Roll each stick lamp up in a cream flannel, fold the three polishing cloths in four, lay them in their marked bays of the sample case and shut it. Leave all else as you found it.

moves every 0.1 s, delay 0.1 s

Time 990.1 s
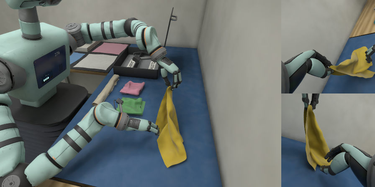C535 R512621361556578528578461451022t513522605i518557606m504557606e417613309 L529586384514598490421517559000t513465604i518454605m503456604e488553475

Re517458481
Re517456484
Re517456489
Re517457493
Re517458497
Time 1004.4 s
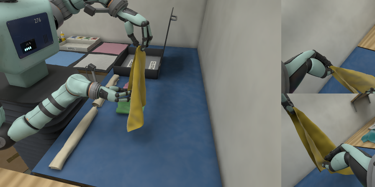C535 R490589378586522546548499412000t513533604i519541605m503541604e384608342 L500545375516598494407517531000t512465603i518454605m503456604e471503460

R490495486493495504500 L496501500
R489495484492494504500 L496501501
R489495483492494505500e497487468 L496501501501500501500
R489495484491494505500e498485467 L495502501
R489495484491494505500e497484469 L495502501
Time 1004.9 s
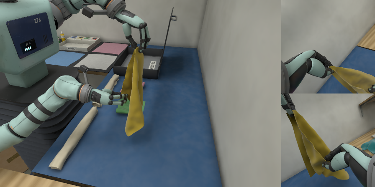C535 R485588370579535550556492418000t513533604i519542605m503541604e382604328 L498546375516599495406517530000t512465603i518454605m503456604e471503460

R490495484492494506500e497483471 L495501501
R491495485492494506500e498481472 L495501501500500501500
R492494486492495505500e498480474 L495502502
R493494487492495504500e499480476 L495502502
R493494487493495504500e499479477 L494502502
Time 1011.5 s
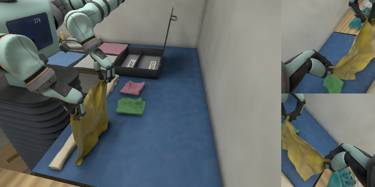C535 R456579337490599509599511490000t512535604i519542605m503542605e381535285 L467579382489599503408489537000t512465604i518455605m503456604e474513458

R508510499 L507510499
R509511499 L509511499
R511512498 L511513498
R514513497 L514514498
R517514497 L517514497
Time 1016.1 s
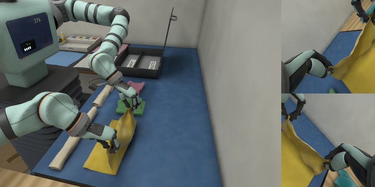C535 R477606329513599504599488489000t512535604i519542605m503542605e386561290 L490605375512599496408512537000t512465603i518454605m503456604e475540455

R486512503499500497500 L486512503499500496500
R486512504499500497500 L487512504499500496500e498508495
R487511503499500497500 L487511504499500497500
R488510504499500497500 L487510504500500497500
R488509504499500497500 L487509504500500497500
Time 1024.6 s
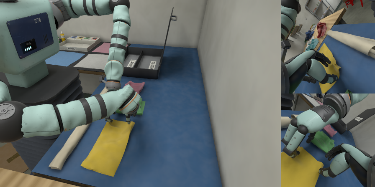C535 R489621378494600502525500597035t513515604i518563606m503563605e427565318 L469622382512599494524503597037t513485605i518436605m504436606e475525456

hold
R499501500499499499500 L499501501500498500500
R499503500499499498500 L499503501500496501500t500499500i500501500m500501500
R499505501499500498500 L499504501500495501500
R499506501498500498500 L499504500499495501500
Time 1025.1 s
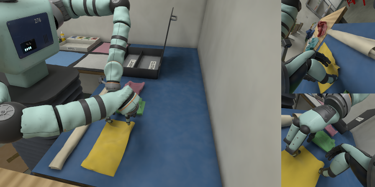C535 R489623378496600501524500597035t513515604i518563606m503563605e427566317 L469624382512599494521503598037t513485605i518436605m504436606e475526456

R499506500498500497500 L498505500499494501500i500501500
R499507500498500497500 L499505501500493501500t500499500m500501500
R499507500499500497500 L498505501500494501500i500501500
R498506500499500497500t500501500i500499500 L498505500499494500500
R498505500498500498500 L499504500499495500500t500495499i500503499m500502499
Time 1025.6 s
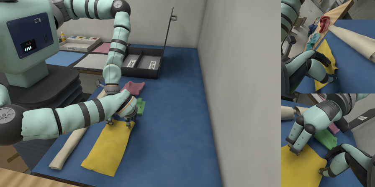C535 R490627378501600498524502597035t513515604i518563606m503563605e426568318 L468627382510599495509504599035t513484605i518437605m504437606e476531458

R499503501 L499502500500496501500t500499500i500501500m500501500
R499501501499500499500 L499501501
hold
hold
Rt499498501
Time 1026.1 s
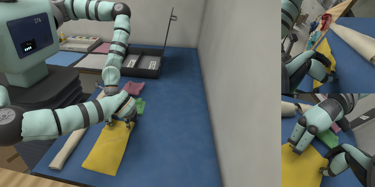C535 R489629378503600496524503597033t513517604i518562606m503563605e425569318 L468629382510599495504504600032t513483605i518438605m504438606e476535459

hold
hold
Rt499498500 L499498500
L499498499
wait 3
L499499501
R499500500 L499500501
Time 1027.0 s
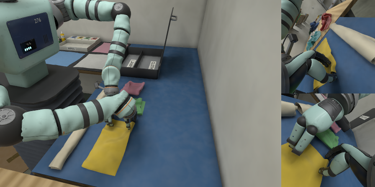C535 R489629378503600496524503597034t513516605i518562606m503563605e425569318 L468629382510599495504504600032t513483605i518438605m504438606e476534458

hold
hold
L500499500
R500500501 L500500500
Rt500502500i500498500m500499500 Lt500498500i500501500m500501500
R499500499t500506499i500496499m500498499 L499500500t500493499i500504499m500503499
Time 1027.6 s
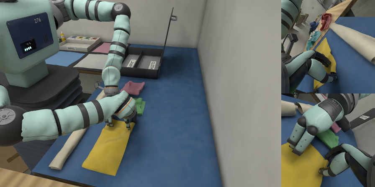C535 R489629378503600496524503597034t513516605i518562606m503563605e425569318 L468629382510599495504504600033t513483605i518438605m504438606e476535458

Rt500511498i500493499m500496499 L499500499t501489498i500507499m500504499
R499500498t501514497i499490498m500495499 L499500498t501485497i500508499m500505499
R499500498t501509498i499493499 L499499498t501490498
R498499498t501508498i500493498m500496499 L499499498t501491498i500506499m500504499
R498499498t500506499i500494499m500496500 Lt500494499i500505499m500504500
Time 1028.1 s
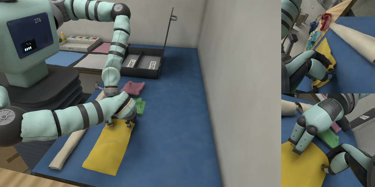C535 R489629377503600496524503597016t514528602i517554604m503558604e425569318 L468629381510599495504504600014t514471602i518446604m504443604e476535458

L499500499t500495499i500505499
R499499500t500504500i500497500m500497500 L499500499t500496499i500504499m500503500
R499499499t500504499i500496499m500497499 L499499499t500496499i500504499m500504499
R499500498t500504499i500496499m500496499 L499500499i500504499
R498500498t500504499i500495499 L499500499
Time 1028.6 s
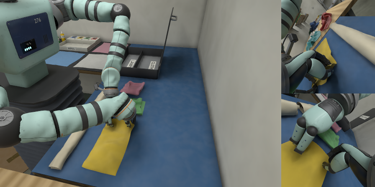C535 R489630376503600496524503597005t514534602i518550604m503554604e424569317 L468629380510599495504504600003t514465601i518451603m504448604e475535457

L499500499t500497500m500502500
R499499499t500503499i500495499m500498500 L499500498t500496499i499503499
R499500498t500504499m500498500 Li499503500m500502500
Ri500495499m500497500 Lt501495499i500504500
L500500500m500502500
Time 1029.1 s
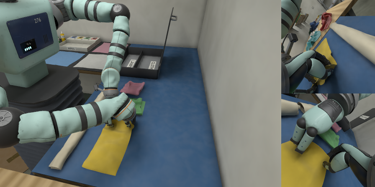C535 R489630375503600496524503597001t514536602i518548604m503551604e424569317 L468630379510599495504504600000t513465602i517453603m504451604e475535456

R499500500t500504499 L500501500t501494498i500504499
Ri499494498m500498500 Lt501493498i499504499m500503500
hold
Rt500505498i499494498m500498499
Rm500498499 Lt501492497i500505498m500503499
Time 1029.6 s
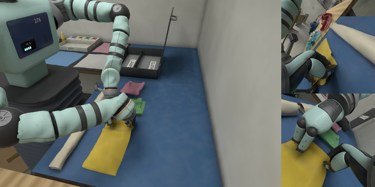C535 R489629375503600496524503597000t514537602i517547604m503549604e424569317 L468629379510599495504505600000t513465603i517454604m504453604e475535456

Lt501491497
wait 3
R499498498 L499499500
R499496496 L499497498500501499500
R498493496501500500500i500494498 L498494496
R498491497 L498491496500501500500
R498490496501500501500m500499500 L497490497500502500500
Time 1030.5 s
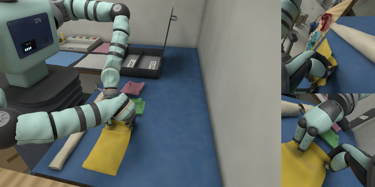C535 R489628374503600497524502597000t514537602i517546604m503548603e423569315 L468629378510599495505504600000t513465603i517454604m504453605e475534455

R498490496i500494498 L497491497
R498491496 L498492497501502500500m500503499
R498491496m500499500 L499492496
R498492497500500501500t500506498 L499492497500501500500
R499494498 L498493498i500506498
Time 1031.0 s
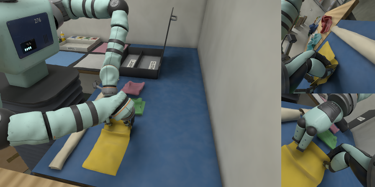C535 R488624371502600498524502597000t514537602i518546604m503547603e422566313 L467624375510599496508503600000t513465603i517454604m503453605e474529451

hold
R499498500m500499500
Ri499494498
hold
R499498501 L499498501500501499500
R499495499501500500500i500493498m500499500 L499495499
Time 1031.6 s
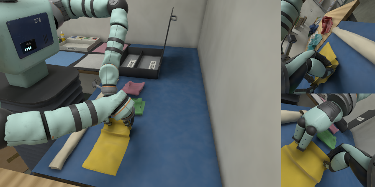C535 R488623370501600498524502597000t513537602i517546604m503547604e422566312 L467623375510599495509504600000t513465603i518454604m503453605e474528450

R498491497 L498492497501501500500
R498489495t501507498 L497489495501502500500
R498487494m501498499 L496487494501503500500
R498486494501500501500 L496486494501503500500
R498486493t501508497i499493497 L497486494501503500500
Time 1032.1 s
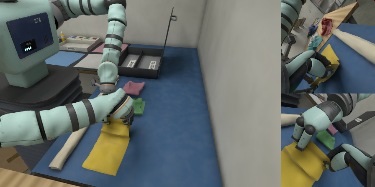C535 R487619368501600499524501597000t514537602i518545605m503546604e421564310 L466619372510599496512502599000t513465603i518454604m503453605e472522446

R498487494 L497486494500503500500
R498487495501500500500 L497487495500502500500
R499489495 L497489496501502500500
R499491497 L497491497i499506498
R499494498 L498494499500501500500
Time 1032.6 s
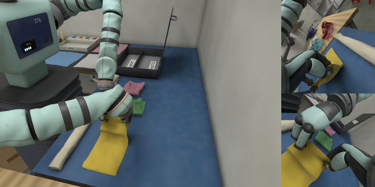C535 R487612364500600501524499597000t514537603i518545605m504546604e420560307 L465613369510599497517501598000t512465603i518454604m503453605e468514441

hold
Lt502491497m500504499
hold
hold
Lt502490496i500506498
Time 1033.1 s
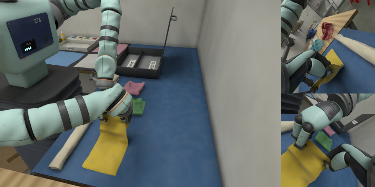C535 R486611364500600501524499597000t514537603i518545605m504546604e420560306 L465611368510599497518501598000t512465603i518455604m503454605e467513440

Li500507498
hold
Le503506503
Lm501504498e506508508
Le507511509
Le508514511
Lm500504498e511522517
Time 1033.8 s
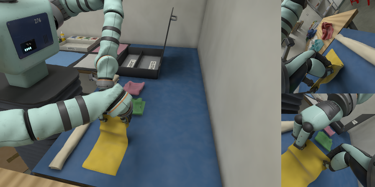C535 R487611364500600501524499597000t514537603i518545605m504546604e420560306 L465611368510599498518501598000t512465603i518455605m504454605e469516444

Le514534525
L498499502e513543528
R499498500 L498498500e508540522
R498496496 L497496496e502522507
R497494491 L496495492500501500500
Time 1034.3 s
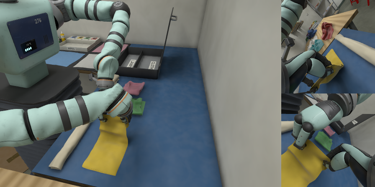C535 R486611363500600500524500597000t514537603i518545605m504546604e419560306 L465611368510599498518500598000t512465603i518455605m504454605e475533456

R496493488 L494494489500502500500
R495492486 L494492486500503499500
R495492485 L494492485
R496493485 L494493486499502500500
R496495486499500501500 L494494486499503500500
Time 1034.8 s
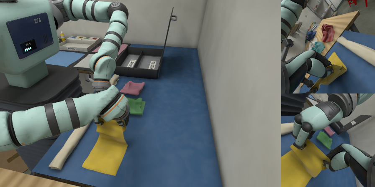C535 R484608356500600501524499597000t514537603i518545605m504546604e416558302 L463608361511599498522500598000t512465603i518455605m504454605e474534450

R496497486 L494496486500502500500t502489496
R495499486 L494499487500502500500
R495501486 L494502487500502500500
R496504485 L494504486500502500500
R496506485 L494506486500503499500
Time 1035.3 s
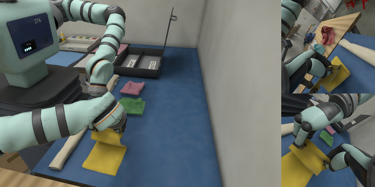C535 R482608348500600500524500597000t514537603i518545605m504546604e412556299 L461608353510600498526499596000t512465603i518455605m504454605e471536444

R495507486 L494507487
R495508486 L494508488499502500500
R496508487 L495508488499502500500
R496508488 L495509488500502499500
R496509488 L495509489
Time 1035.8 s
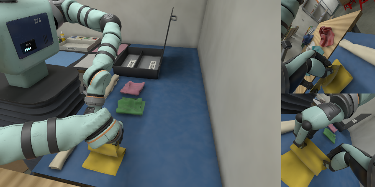C535 R480613340500600500524500597000t514537603i518545605m504546604e408558297 L459613345510600498531499595000t512465603i518455605m504454605e467543437

R496510488 L495509489499501499500
R496511489 L495510489499501500500
R496511490 L495511490500501500500
R496510490 L496511491500501499500
R496509491 L496510492499501499500
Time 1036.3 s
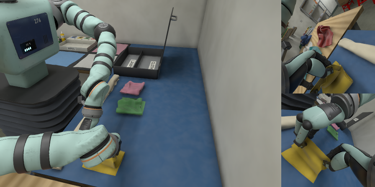C535 R478620333500600500524500597000t514537603i518545605m504546604e406561297 L457620339510600498533499594000t512465603i518455605m504454605e461550430

R497508493 L496508494
R498505495 L497505496500501499500
hold
hold
hold
